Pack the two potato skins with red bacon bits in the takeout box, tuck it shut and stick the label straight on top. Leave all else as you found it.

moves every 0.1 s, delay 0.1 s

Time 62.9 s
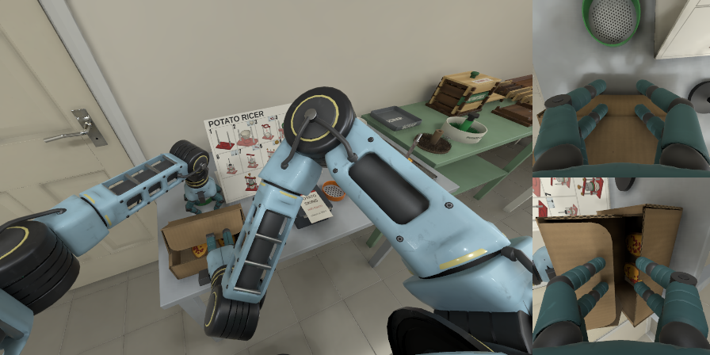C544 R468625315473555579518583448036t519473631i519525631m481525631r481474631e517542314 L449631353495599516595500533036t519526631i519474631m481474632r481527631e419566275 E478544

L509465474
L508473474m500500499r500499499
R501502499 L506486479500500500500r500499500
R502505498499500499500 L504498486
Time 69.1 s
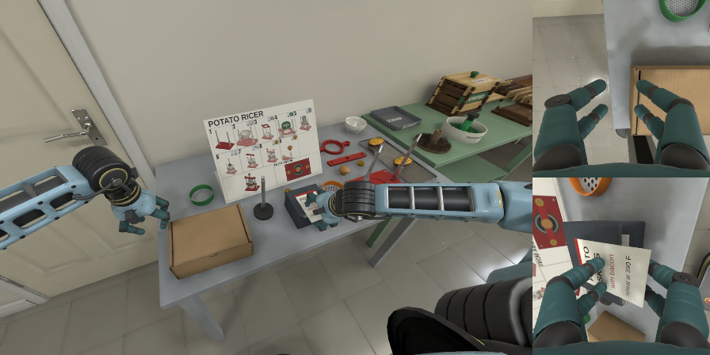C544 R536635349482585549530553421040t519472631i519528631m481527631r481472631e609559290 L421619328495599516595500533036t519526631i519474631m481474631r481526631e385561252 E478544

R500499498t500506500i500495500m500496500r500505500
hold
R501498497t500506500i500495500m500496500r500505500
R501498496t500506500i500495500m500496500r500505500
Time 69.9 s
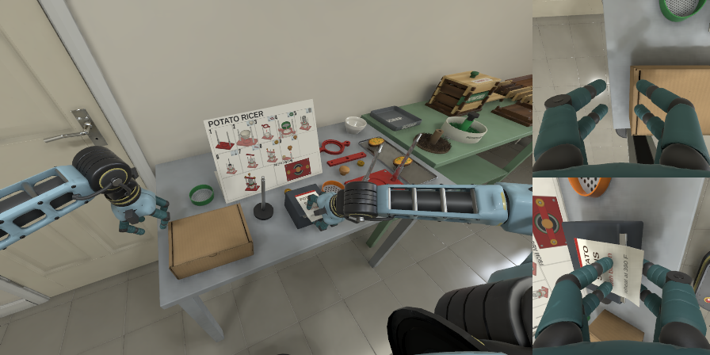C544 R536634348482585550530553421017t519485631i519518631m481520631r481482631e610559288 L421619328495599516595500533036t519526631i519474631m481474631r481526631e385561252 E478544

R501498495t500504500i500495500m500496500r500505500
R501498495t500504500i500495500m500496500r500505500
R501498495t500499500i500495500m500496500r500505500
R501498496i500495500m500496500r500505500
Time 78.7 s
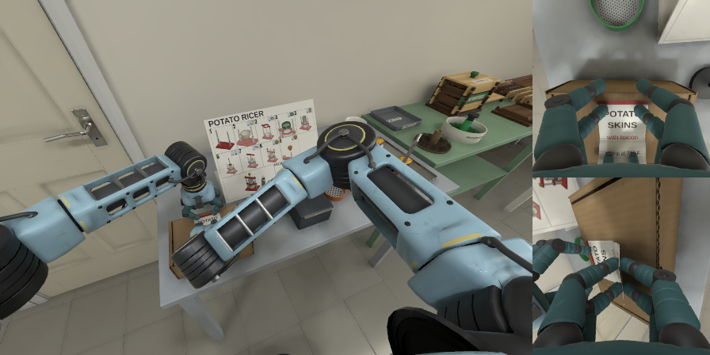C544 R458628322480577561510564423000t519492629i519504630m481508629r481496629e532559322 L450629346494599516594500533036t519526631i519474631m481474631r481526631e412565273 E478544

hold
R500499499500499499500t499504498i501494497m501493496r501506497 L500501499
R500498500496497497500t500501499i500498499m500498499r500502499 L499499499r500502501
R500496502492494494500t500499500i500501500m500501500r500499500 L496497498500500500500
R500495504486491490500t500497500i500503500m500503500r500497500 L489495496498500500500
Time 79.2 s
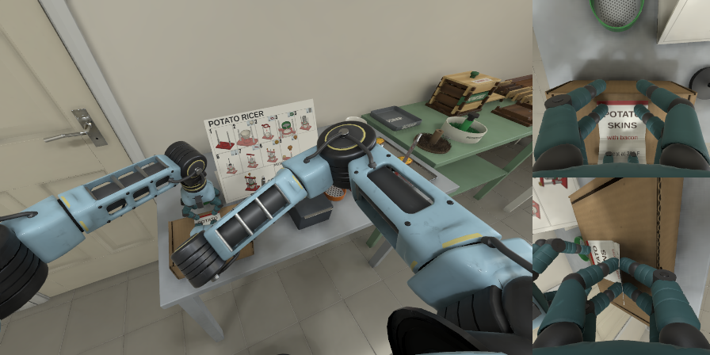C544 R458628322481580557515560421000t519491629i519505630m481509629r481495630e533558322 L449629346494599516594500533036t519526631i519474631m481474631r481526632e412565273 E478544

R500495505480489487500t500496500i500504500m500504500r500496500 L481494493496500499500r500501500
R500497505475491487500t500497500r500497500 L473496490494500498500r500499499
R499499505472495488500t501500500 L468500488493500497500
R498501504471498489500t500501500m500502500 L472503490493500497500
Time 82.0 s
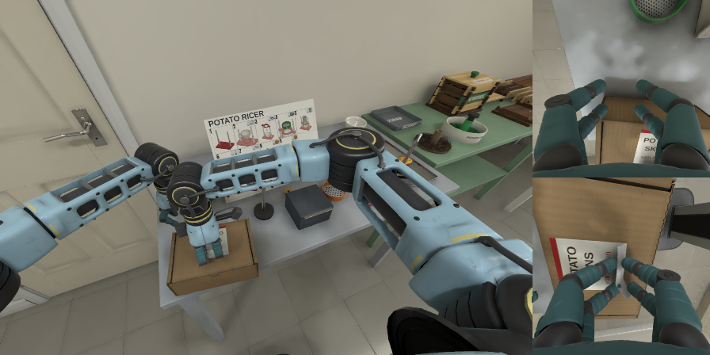C544 R462628312504599489533488406004t519488629i519508630m481515630r481493630e536561322 L436631341499600505594500533036t519526631i519474631m481474631r481526632e405566269 E478544

R501500499501502500500t500492501i500512501m500508501r500486500 L501495498
R500500498502503500500t500492501i500511501m500509501r500484500 L501491498
R500501498502505501500t500496501m500508501r500491501 L501489496
R500501497502505501500m500506501r500498501 L503490491500502500500
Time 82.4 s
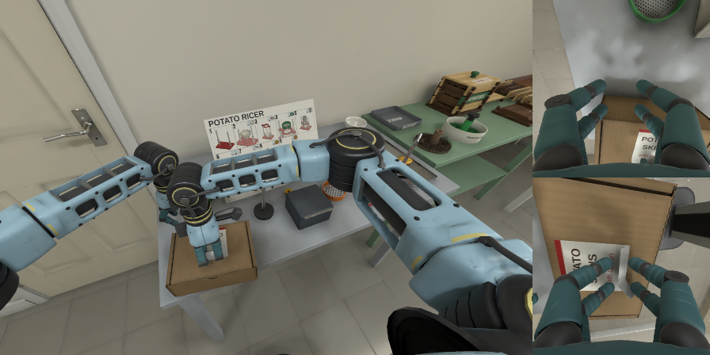C544 R462628311504599490530490405023t519480631i519519631m481523630r481478630e535561322 L436629341499600505594500533036t519526631i519474631m481474631r481526632e405565269 E478544

R500501497502506501500 L505493485500504500500
R500501497502505501500i500501500 L508497479500506500500
R500501498502505501500 L508499476500507500500
R500502498m500500501 L508501477500506500500
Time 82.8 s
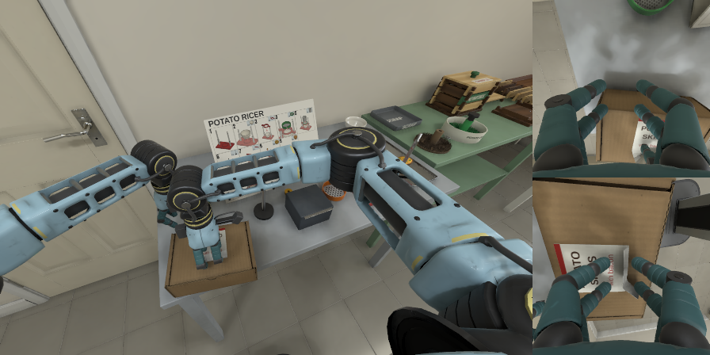C544 R462628311502600492525492403025t519479631i519520631m481526631r481479631e536561322 L438627336499600506596500528036t519526631i519474631m481474631r481526632e400564266 E478544

R500502498501502500500 L507503481499505500500
Rm500498500 L505506488499503500500
R501502499 L503508494499502500500
Rm500497499 L501508498
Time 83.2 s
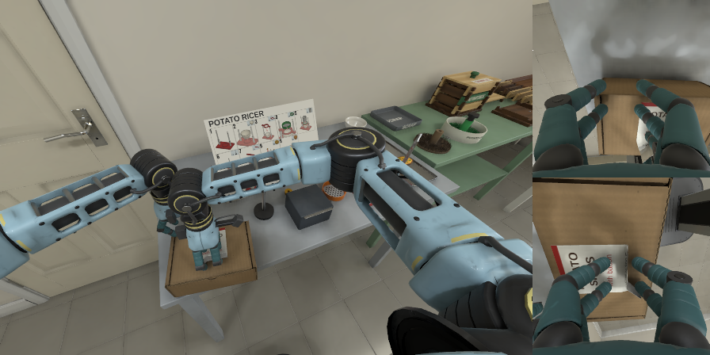C544 R462629311502600493522493403026t519479631i519521631m481526632r481479631e536562322 L440629330499600505597500523036t519526631i519474631m481474631r481526632e398565264 E478544

R501502499m500496499 L500507499
hold
Rm500496500
hold
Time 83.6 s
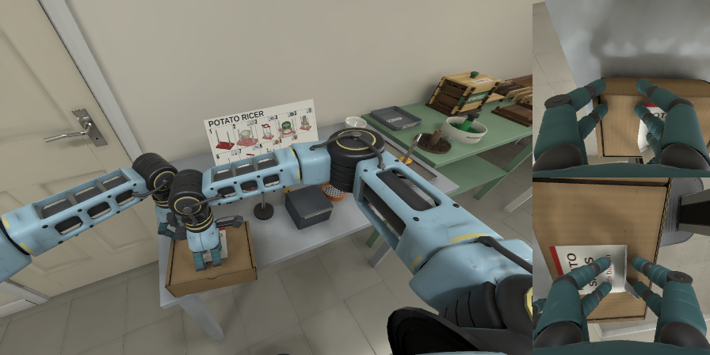C544 R462630311502600493522493403026t519479631i519521631m481524631r481479631e536562323 L440630330499600505597500523036t519526631i519474631m481474631r481526631e398566264 E478544

Rm500497500
Lr500500499
Rt500498500i500502500m500499499r500499500
R501500499t500487500i500513500m500512500r500487500 L501504499
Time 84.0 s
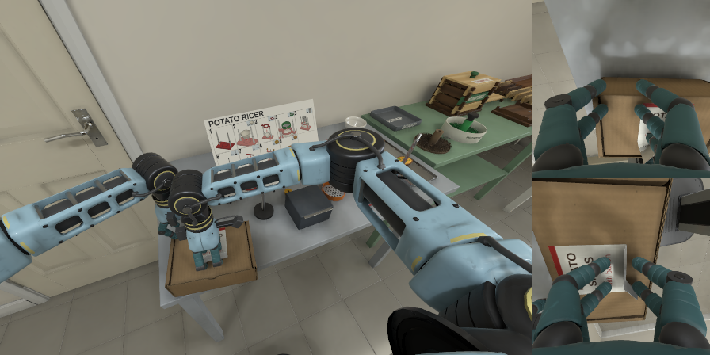C544 R462630311502600493522493403026t519479631i519521631m481523631r481479631e536562323 L440630330499600505597500523036t519526631i519474631m481474631r481526631e398566265 E478544

R501501497499502500500m500515499 L501505499r500499500
R501502495t500487500m500516500
R500502493498501500500t500490500m500516499r500492500
R500502493m500514500 Lr500500501
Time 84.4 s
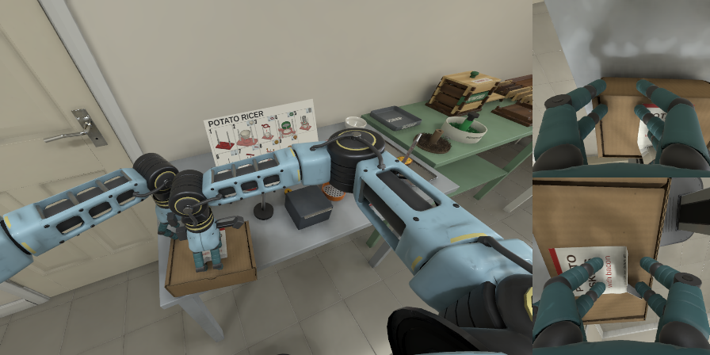C544 R462630310502600493521493402048t519468631i519532631m481532631r481468631e536562323 L439630330499600504597500522036t519526631i519474631m481474631r481526630e398566265 E478544

R500502495497500499500t500494500m500501500r500496500
R500502495m500495501r500498501
R500502495497500500500t500504500i500493499m500492500r500507500
R499502495497500500500t500511499i500485497m500486498r500517498
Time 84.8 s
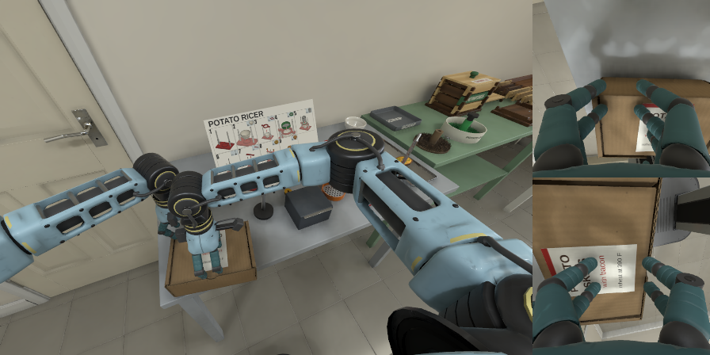C544 R462630309502600491520491402054t519463631i519532631m481535631r481463631e535562323 L439630331499600504597500522036t519526631i519474631m481474631r481526631e398566265 E478544

R500502495t500516498i500480496m500481497r500524496
R500501496i500487497r500517497
Rt500493502i500513502m500508502r500490502 Lr500501501
Rt500489502i500517503 Lm500501501
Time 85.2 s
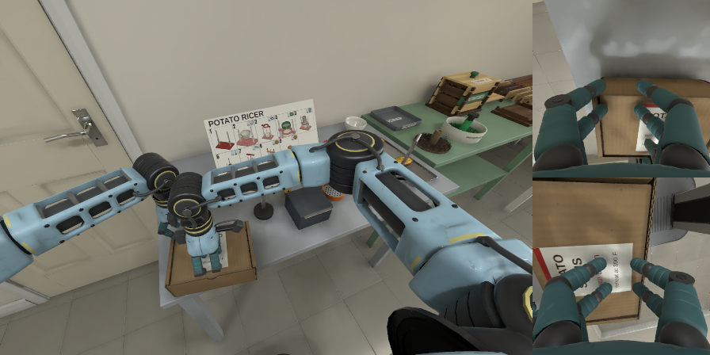C544 R462630307502599489520489403027t519476629i519519628m481521629r481481629e535563323 L440630331499600504597500522036t519526631i519474631m481474631r481526631e398566265 E478544

R500500499499500500500m500513502
R500501500t500492501
Rt500494501r500494501
Rt500494501r500494500
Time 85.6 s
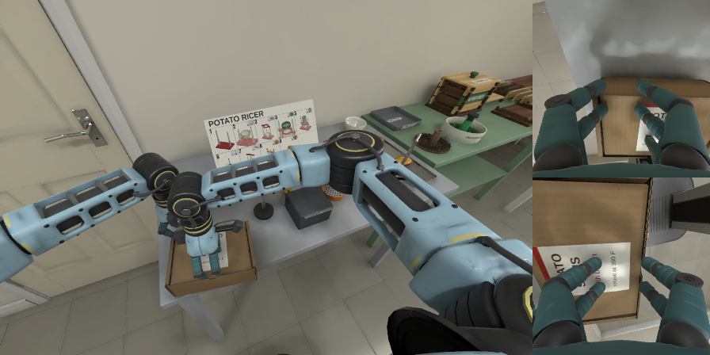C544 R462630307502599488520488403049t519468631i519533631m481533631r481469631e535563323 L439630331499600505597500522036t519526631i519474631m481474631r481526631e398566265 E478544

Rm500501500
R501502499t499494500r500495500 Lm500500501
R501502496
R502502492
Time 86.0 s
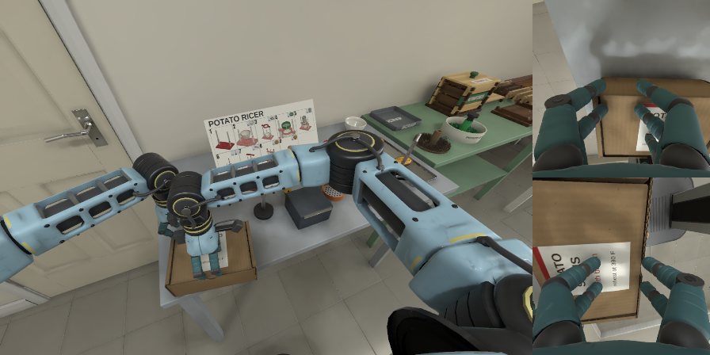C544 R462629307502599489520488403053t518465631i519533631m481534631r481464631e535563323 L439630331499600504597500522036t519526631i519474631m481474631r481526631e398566265 E478544

R503502487
R504502483 Lr500501501
R505502481t500502501r500502500e499498500
R505502481t501506501r500503500
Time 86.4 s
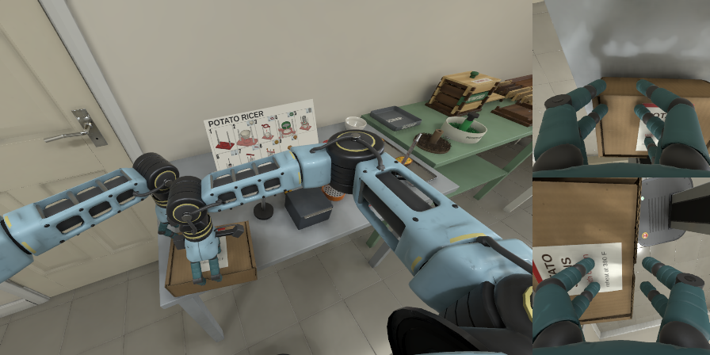C544 R463629303502599489520489403059t518458631i519533631m481534631r481463631e536562323 L440630331499600504597500522036t519526631i519474631m481474631r481526631e398566265 E478544

R505502481t501507501
R504501483500500500500t501508500r500502500
R504498485502500500500t500508500 L500504499
R503496490507500502500 L500499499
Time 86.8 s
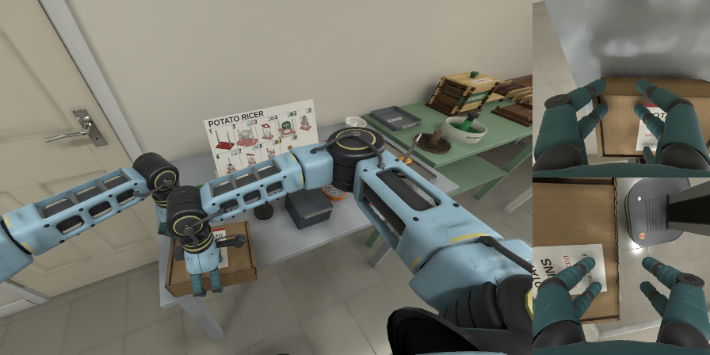C544 R464629296502600491520490403051t519466631i519533631m481534631r481465631e535561323 L440630331499600504597500522036t519526631i519474631m481474631r481526631e398566265 E478544

R503494496514500503500t500501500 L500491499
R503497500521500504500t500499500 L499481497501499500500
R503501502527500505500 L496472494501498500500
R502505503530500506500t500499500 L492469489501496500500m500500499r500499499
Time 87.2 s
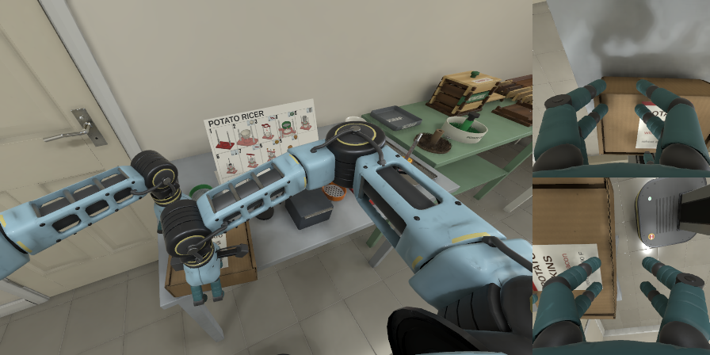C544 R465628296499600509520509402050t519467631i519533631m481534631r481465631e533557322 L439626330499600505597500523036t519526631i519474631m481474632r481527632e397563263 E478544

R502507503530499506500 L487468485501494499500
R501508503529499506500 L484469483501493499500
R501509503526500506500 L483469481501492499500
R501508502523500505500 L481469479501491499500
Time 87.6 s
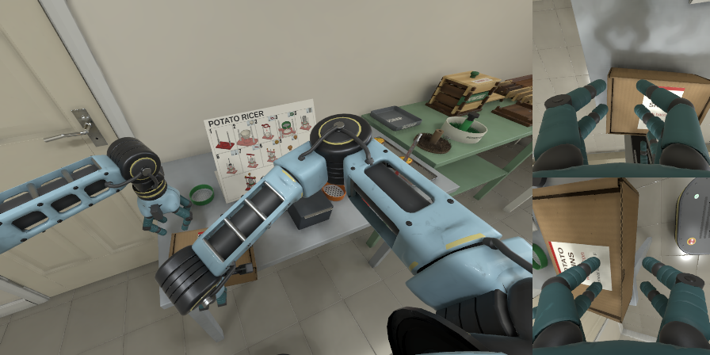C544 R466631298491590543519544412051t519467631i519533631m481534631r481465631e524555319 L435615325500600507595498530036t519526631i519474631m481474631r481526631e390559258 E478544

R501508502519500504500 L479470476501489499500
R501505500514500503500 L475471472501487498500
R501503500508500502500 L470473467501484498500
L470476467501483498500
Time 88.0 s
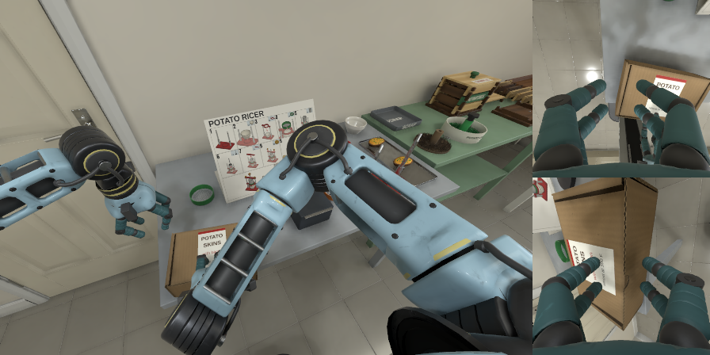C544 R466633299487578562516563424051t519467631i519533631m481534631r481465631e518556316 L427605316500600509590496543036t519526631i519474631m481474631r481526631e382555247 E478544

L474481472501485498500
L483488481501490499500
hold
L499498497
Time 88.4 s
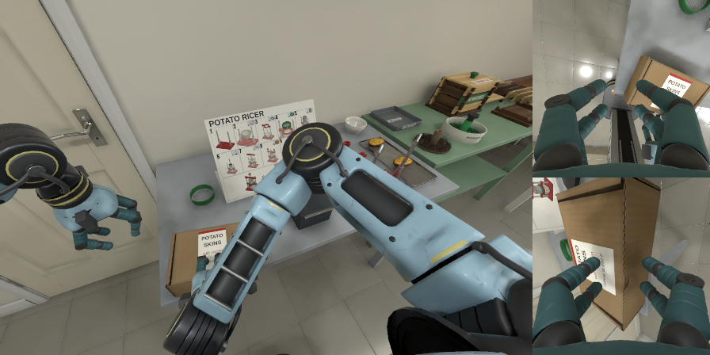C544 R466633300487576563516564425051t519467631i519533631m481534631r481465631e518556316 L418598308501599511582493557036t519526631i519474631m481474631r481526631e377554238 E478544

hold
hold
hold
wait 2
L502499500
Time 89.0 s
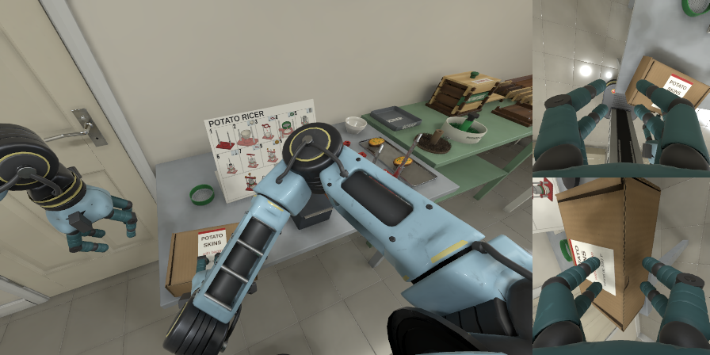C544 R466633300487577563516564425051t519467631i519533631m481534631r481465631e518556316 L418598308501599511582493557036t519526631i519474631m481474631r481526631e377554237 E478544

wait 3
R501500502
R501499505
R500499510
R499499515500498500500
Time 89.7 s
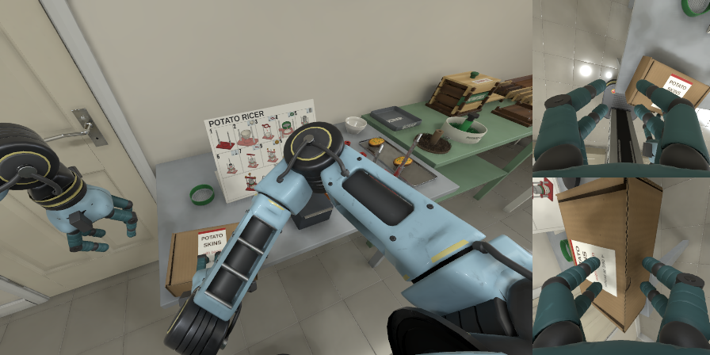C544 R465633302487577563516564425051t519467631i519533631m481534631r481465631e519556317 L418598308501599511582493557036t519526631i519474631m481474631r481526631e377554238 E478544

R498499519500497500500
R498499521500495500500
R497500522500494500500
R497500523500493500500e512490504
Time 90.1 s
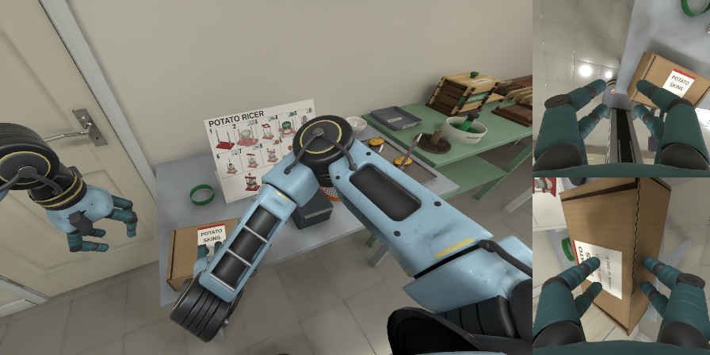C544 R464633308484577562520564426052t519467631i519534631m481534631r481465631e523554319 L418598308501599511582493557036t519526631i519474631m481474631r481526631e377554238 E478544

R497499523500493500500
R497499522500494501500
R498499518501495501500
R499500513501496501500
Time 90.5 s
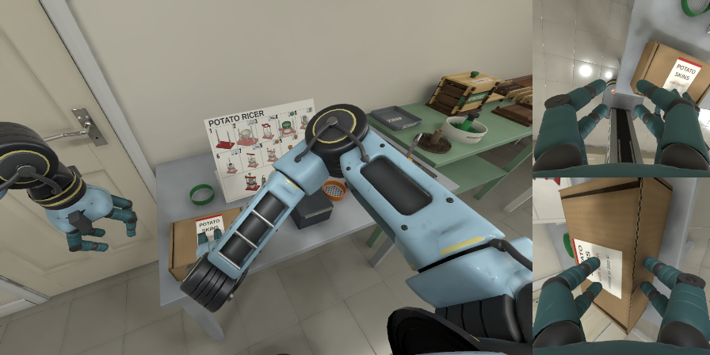C544 R463632317479577561526564428052t519467631i519535631m481534631r481465631e527550320 L418598308501599511582493557036t519526631i519474631m481474631r481526631e377554238 E478544

R500500507
R501500503500499500500
hold
hold
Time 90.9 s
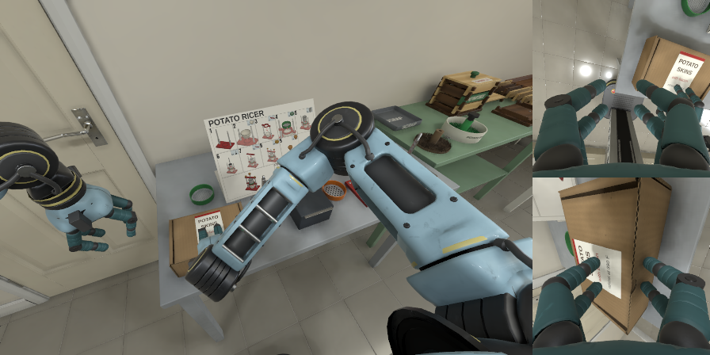C544 R462633318478577560527564428052t519467631i519535631m481534631r481465631e529550321 L418598308501599511582493557036t519526631i519474631m481474631r481526631e377554238 E478544

hold
R502495496
R504490493
R509479491498500499500
R514468492495500498500
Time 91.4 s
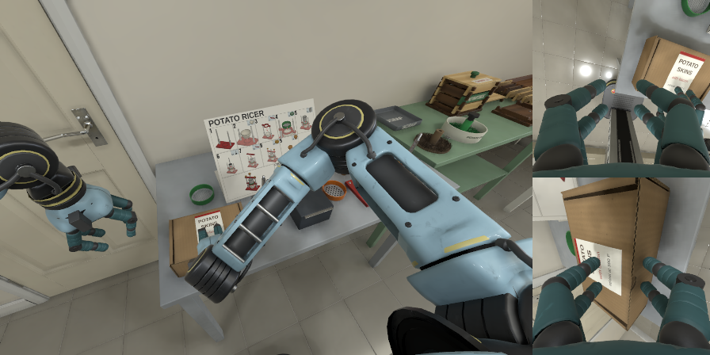C544 R464629316478577560527564428052t519467631i519534631m481534631r481465631e530548321 L418598308501599511582493557036t519526631i519474631m481474631r481526631e377554238 E478544

R522455497491500497500e536469503
R528446503488500496500
R536443508486501495500
R543445510485501494500
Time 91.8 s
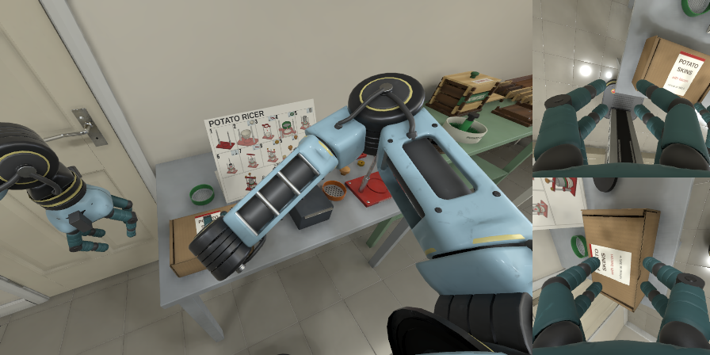C544 R473613316482585550530553420052t519467631i519534631m481534631r481465631e546537321 L418598308501599511582493557036t519526631i519474631m481474631r481526631e377554238 E478544

R548450511486500495500
R549457511487500495500
R541468508490500496500
R530478506493500497500
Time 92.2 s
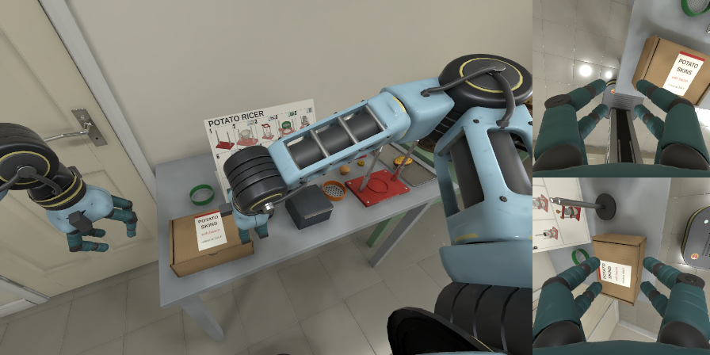C544 R488597320486592536532538413052t519467631i519534631m481534631r481466631e569533317 L418598308501599511582493557036t519526631i519474631m481474631r481526631e377554238 E478544

R517487503496500498500
hold
hold
hold
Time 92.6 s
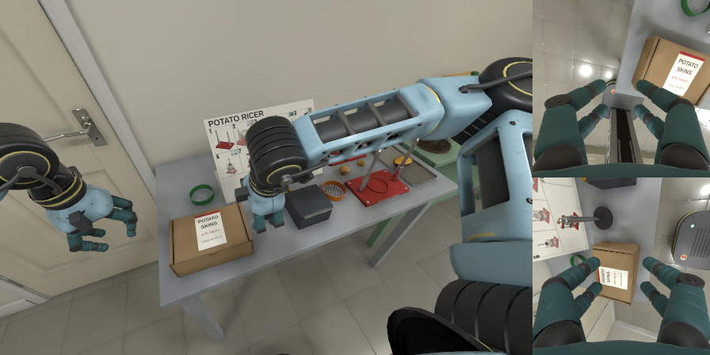C544 R493594321488594532533534412052t519467631i519534631m481534631r481466631e574534316 L418598308501599511582493557036t519526631i519474631m481474631r481526631e377554238 E478544

hold
R501500499
hold
hold
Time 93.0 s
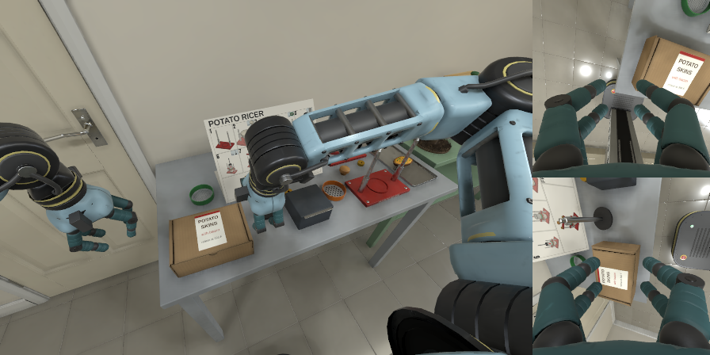C544 R493594321488594532533534412052t519467631i519534631m481534631r481466631e574534316 L418598308501599511582493557036t519526631i519474631m481474631r481526631e377554238 E478544

hold
hold
hold
hold
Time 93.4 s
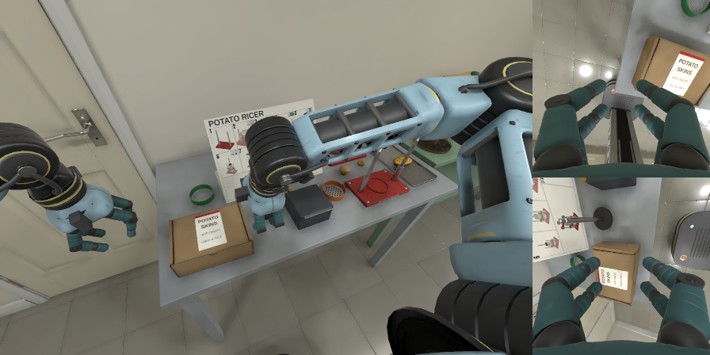C544 R493594321488594532533534412052t519467631i519534631m481534631r481466631e574534316 L418598308501599511582493557036t519526631i519474631m481474631r481526631e377554238 E478544

done
